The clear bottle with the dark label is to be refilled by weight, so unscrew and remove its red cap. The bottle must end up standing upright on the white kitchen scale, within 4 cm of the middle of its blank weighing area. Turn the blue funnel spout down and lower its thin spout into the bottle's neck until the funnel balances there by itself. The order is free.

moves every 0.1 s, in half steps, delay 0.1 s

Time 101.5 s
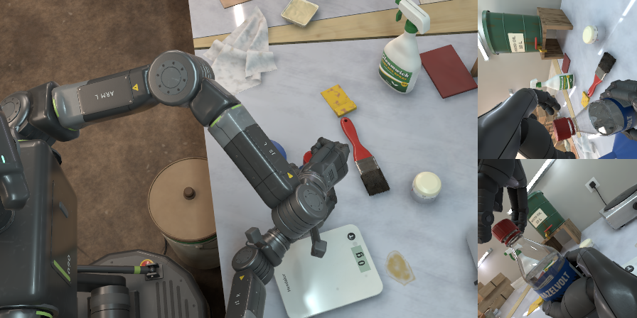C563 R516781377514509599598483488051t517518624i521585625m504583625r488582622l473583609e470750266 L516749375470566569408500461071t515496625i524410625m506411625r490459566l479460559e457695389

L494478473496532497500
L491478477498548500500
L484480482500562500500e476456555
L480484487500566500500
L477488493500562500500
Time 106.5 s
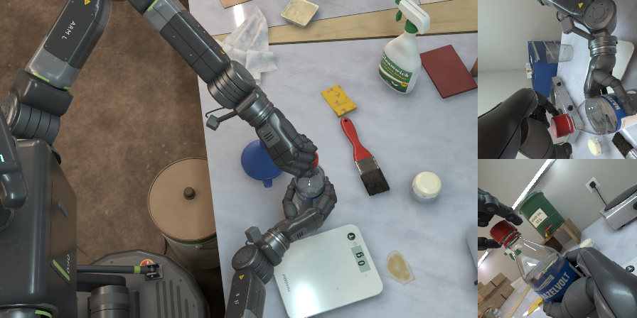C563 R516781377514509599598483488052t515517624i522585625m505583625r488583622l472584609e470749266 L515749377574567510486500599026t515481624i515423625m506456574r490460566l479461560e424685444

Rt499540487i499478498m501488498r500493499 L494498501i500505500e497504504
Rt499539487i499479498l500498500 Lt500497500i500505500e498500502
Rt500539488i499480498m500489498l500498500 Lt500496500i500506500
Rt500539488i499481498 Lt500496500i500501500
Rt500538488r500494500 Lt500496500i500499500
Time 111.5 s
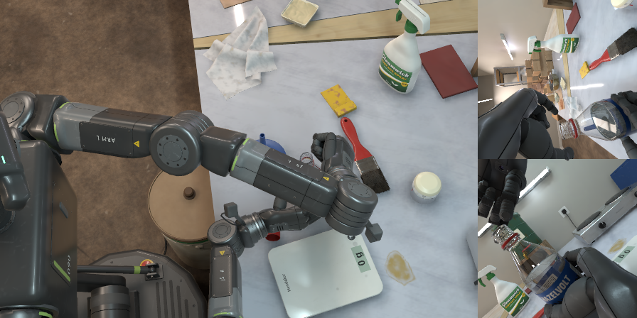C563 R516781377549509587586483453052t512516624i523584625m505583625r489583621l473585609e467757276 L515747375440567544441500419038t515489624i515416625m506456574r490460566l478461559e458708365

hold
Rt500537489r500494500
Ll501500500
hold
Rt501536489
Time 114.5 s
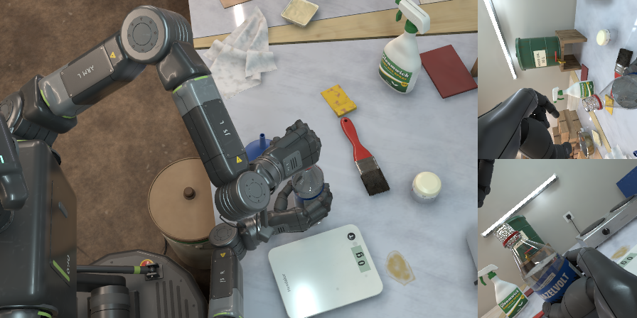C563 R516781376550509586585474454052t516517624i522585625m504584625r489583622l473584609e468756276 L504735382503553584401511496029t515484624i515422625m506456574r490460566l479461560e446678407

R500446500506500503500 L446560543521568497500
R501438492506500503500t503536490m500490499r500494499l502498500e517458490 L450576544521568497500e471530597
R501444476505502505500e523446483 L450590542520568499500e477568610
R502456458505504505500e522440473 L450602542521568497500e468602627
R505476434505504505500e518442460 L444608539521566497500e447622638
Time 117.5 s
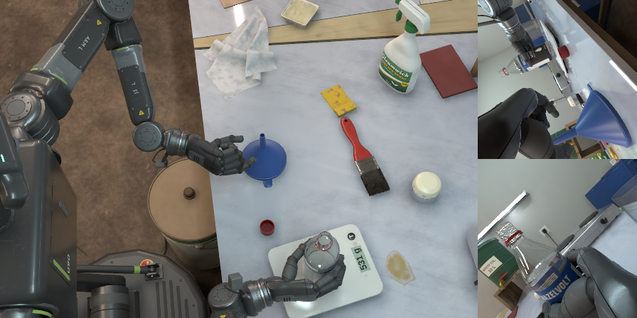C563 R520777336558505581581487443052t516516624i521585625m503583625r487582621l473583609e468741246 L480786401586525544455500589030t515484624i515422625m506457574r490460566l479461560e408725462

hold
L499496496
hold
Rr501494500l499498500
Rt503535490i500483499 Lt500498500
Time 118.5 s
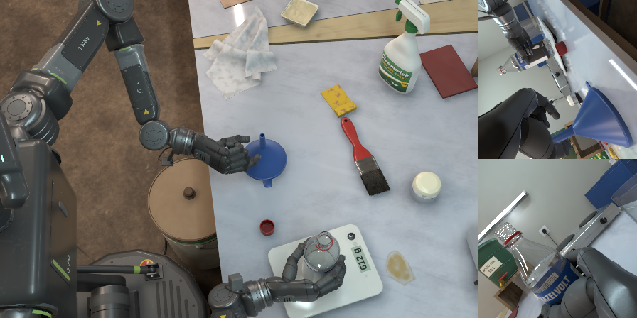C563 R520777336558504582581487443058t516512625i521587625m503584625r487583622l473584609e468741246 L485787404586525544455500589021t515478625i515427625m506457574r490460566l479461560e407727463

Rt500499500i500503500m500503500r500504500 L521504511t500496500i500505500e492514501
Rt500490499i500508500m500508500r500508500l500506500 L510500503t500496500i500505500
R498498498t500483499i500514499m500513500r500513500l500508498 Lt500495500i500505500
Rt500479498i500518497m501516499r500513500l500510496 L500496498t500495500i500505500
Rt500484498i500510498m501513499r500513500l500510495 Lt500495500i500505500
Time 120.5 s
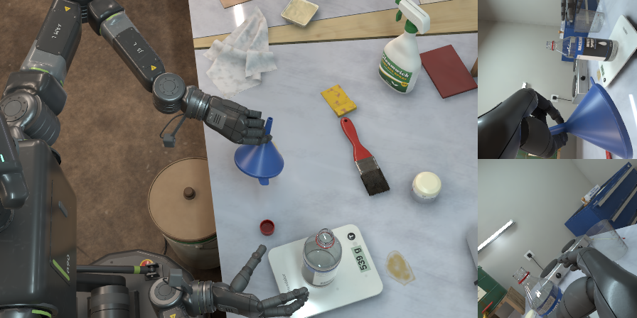C563 R498760321578505562562487423096t515488623i521606624m504607625r487607622l472604602e466741242 L493758396576564511451545574003t516466624i519440625m506456565r491459558l479459553e395719466

R500498500502500498500 L525434451422500526500e525488495
L525438449424500526500e531494492
L525442449422502528500t506477491i498523490r500499499l500499499
R498498498 L525444447423502528500
L525450447423500528500
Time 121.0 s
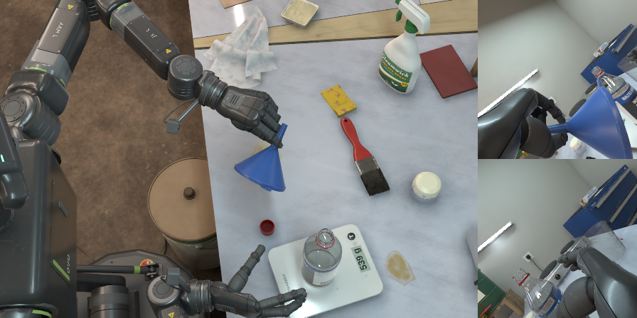C563 R498759321578504562562487422096t515488623i521606624m504607625r487607622l472604602e466741242 L499744383560572465438569537003t515466624i521440626m506455563r490458556l478458551e402719464

L526454443422500526500t507477491r500499499
L526458441422500526500
L527462439422500526500
L527464437424500526500
L528468431422502526500e557600449
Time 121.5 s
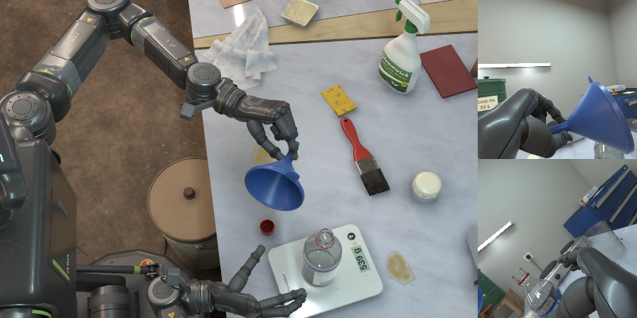C563 R498760321578504562562487422096t515488623i521606624m504607625r487607622l472604602e466741242 L505733368545548425423563494004t518467624i520440626m506455563r490457556l478458551e413735459

L528472429422500526500
L526476427422500526500
L526484425424500526500
L526490425430502525500
L526498425436500524500t505477491
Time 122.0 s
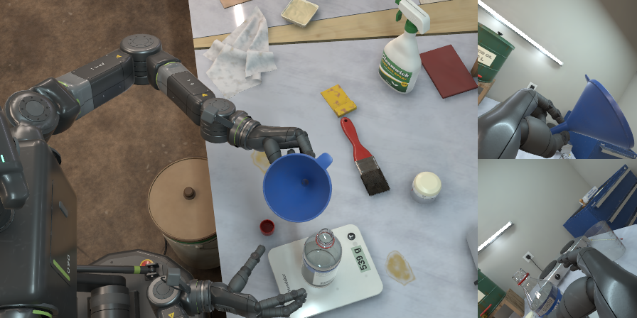C563 R498760321578504562562487422096t515488623i521606624m504607625r487607622l472604602e466741242 L512726350539503408412531464004t519467624i520440626m506455563r490457556l478458551e425763438

L524506431445500519500e519596375
L521514436456500514500
L517518448466500510500
L514518458477500507500
L508514473487500504500
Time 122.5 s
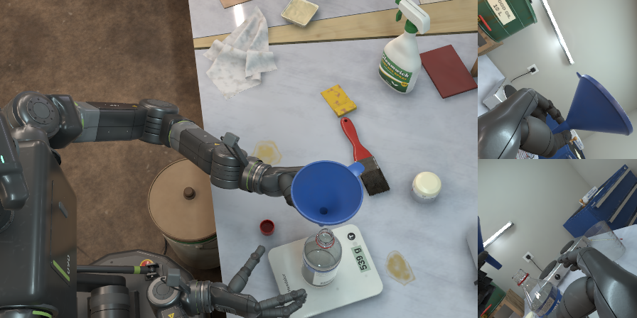C563 R498760321578504562562487422096t515488623i521606624m504607625r487607622l472604602e466741242 L518728336540473412409503458004t522467624i520441626m506455563r490457556l478458551e427781413

hold
hold
L496498501500498500500t501477491i500522490
hold
hold
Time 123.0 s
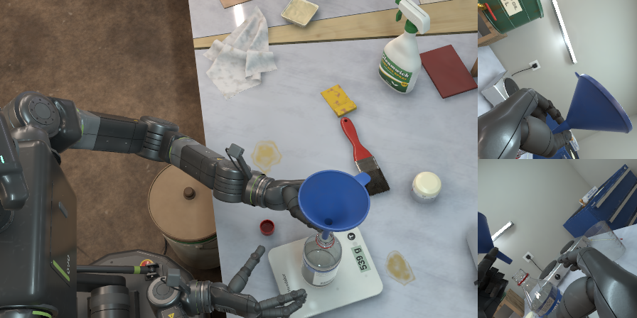C563 R498760321578504562562487422096t515488623i521606624m504607625r487607622l472604602e466741242 L518729333541471413409500458004t523467624i517441625m506455563r490457556l478458551e427783409

Lt498478491i504520491
hold
R497498504 L498496502t495479492i503521491
hold
hold
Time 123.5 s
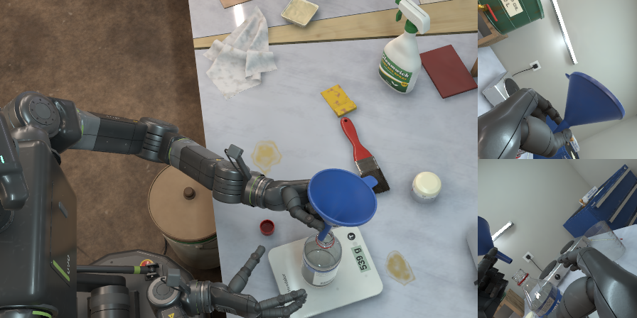C563 R498760321578504562562487423096t515488623i521606624m504607625r487607622l472604602e466741243 L518729333541471414410500457003t523465624i515440625m506455563r490457556l478458551e427783409

hold
L497500504505498493500
L499502504512496486500t496480492i504523490
L501506506519494478500
L501506506522492475500
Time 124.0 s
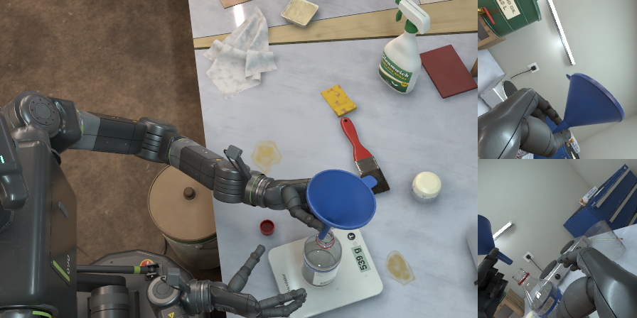C563 R498760321578504562562487422096t515488623i521606624m504607625r487607622l472604602e466741243 L519730334540472413410507456003t519466624i523440626m506455563r490457556l478458551e426784409

L501508506520490474500t504479492i493523489
L499506504517492478500t512480493
L498504502512494484500t516481493i494522489
L497500504510496489500t517478492i499521490
Li502520491
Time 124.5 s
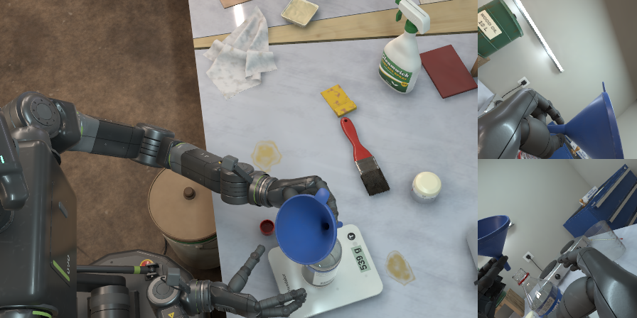C563 R498760321578504562562487422096t515488623i521606624m504607625r487607622l472604602e466741243 L519732335542478412417530453005t520468625i518442625m506455563r490457556l478458551e424786407

Lt503475490
L498498500
hold
Lt500477491
L496498501500500502500
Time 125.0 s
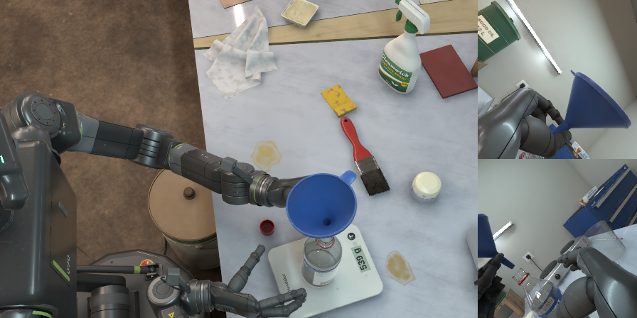C563 R498760321578504562562487422096t515488623i521606624m504607625r487607622l472604602e466741243 L519732335542479412417531453004t522467624i519441625m506455563r490457556l478458551e424786407

L492500501501500506500
L490502503503500508500
L492504503503500508500
L494508501
L498510500t500477491i501522490
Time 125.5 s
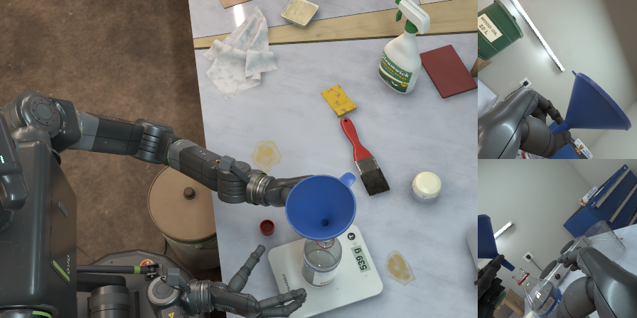C563 R498760321578504562562487422096t515488623i521606624m504607625r487607622l472604602e466741243 L518733335543482411416527454004t521467624i519441625m506455563r490457556l478458551e424785411

L498516500
L500520500
L500524500t499477491i504520491
L500528500t496478491
L500526500
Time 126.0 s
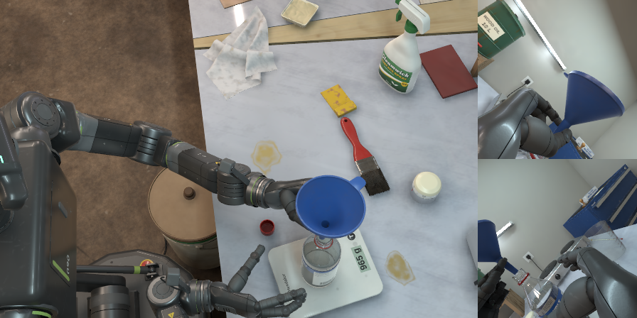C563 R498760321578504562562487422096t515488623i521606624m504607625r487607622l472604602e466741243 L518739335543482411416527454003t522465624i518440625m506455563r490457556l478458551e421788408

L498514500t496480492i502523490
L498506502
hold
hold
hold
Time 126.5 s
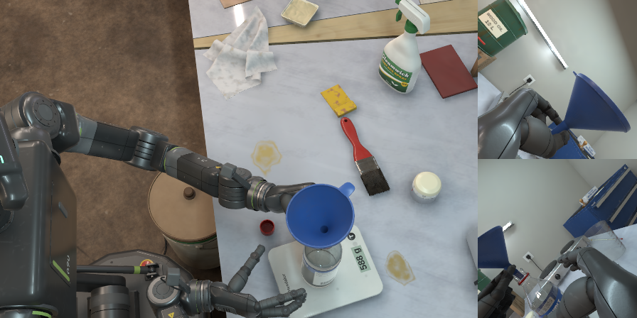C563 R498760321578504562562487422096t515488623i521606624m504607625r487607622l472604602e466741243 L518741335543482411416527454003t519466624i516440625m506455563r490457556l478458551e420789407

hold
hold
L500500500
hold
hold
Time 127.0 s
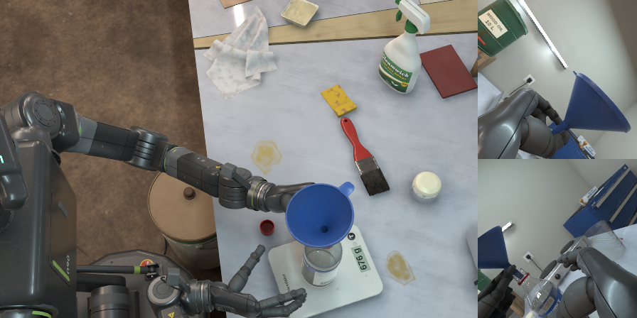C563 R498760321578504562562487422096t515488623i521606624m504607625r487607622l472604602e466741243 L518741335543482411416527454003t519466624i516440625m506455563r490457556l478458551e420789407

Lt498479492
hold
hold
hold
Lt499489497i502512496
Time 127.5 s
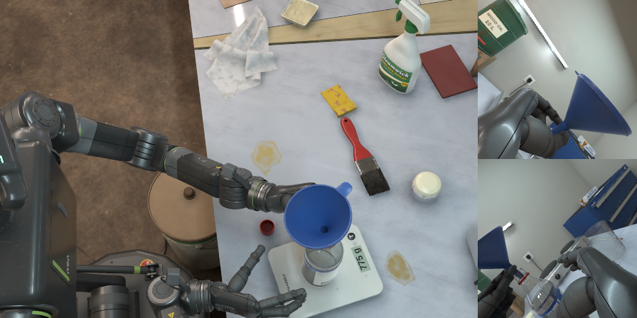C563 R498760321578504562562487422096t515488623i521606624m504607625r487607622l472604602e466741243 L518741335543482411416527454004t518466624i516440625m506455563r490457556l478458551e420789407

Lt501500500i500501500
Lt500501500i500499500
L498498502t500501500i500498500
Lt500501500i500498500
Lt500502500i500497500
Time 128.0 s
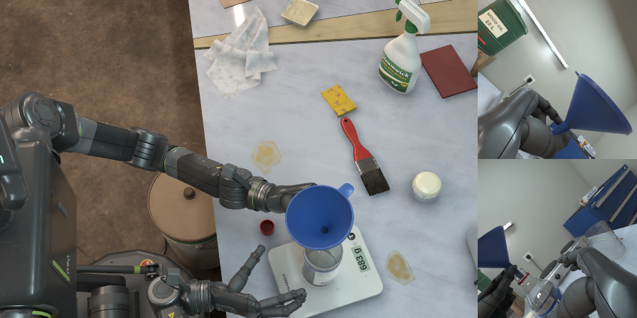C563 R498760321578504562562487422096t515488623i521606624m504607625r487607622l472604602e466741243 L519741335543482411416527454007t518469624i516438625m506455563r490457556l478458551e420789407

Lt498509500i499492500m500500502r500501504l500502503
Lt497514500i499486500m500501507r500501503l500501503
Lt498517500i500483500m500502508r500502507l501502506
Lt498518500i500482500m500501507r500501504l500500503
Lt499518500i500483500m500500504l500500503
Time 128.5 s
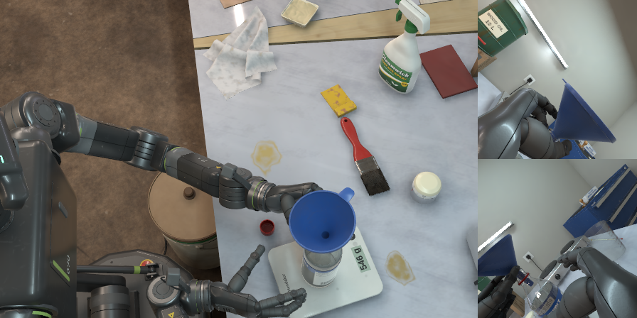C563 R498760321578504562562487422096t515488623i521606624m504607625r487607622l472604602e466741243 L518741335543482411416527454036t516488625i515417625m506457571r490459562l478460556e420789407

Lt500518500i500483500m500499503r500500502l500500502
Lt500512500i500489500
Lr500500502
Lr500500502l501500501
hold
